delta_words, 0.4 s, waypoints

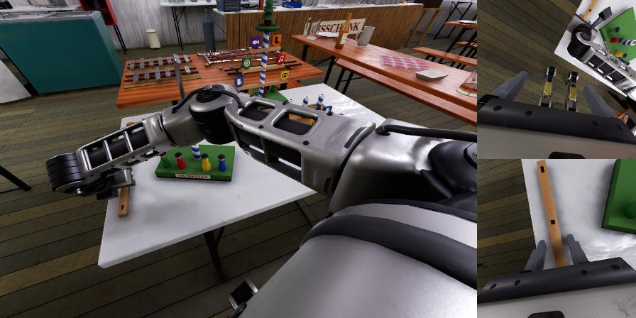R -341 423 314, -19 85 50, 94 0 35, 42. L -306 95 120, 0 100 0, 79 0 61, 110. Base. Head -38 45. Camera 449, 0 71 71, 100 0 0

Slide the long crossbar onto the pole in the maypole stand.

R left 2 down 7 away 4 tipaway 0 L right 0 B500500500 E501499
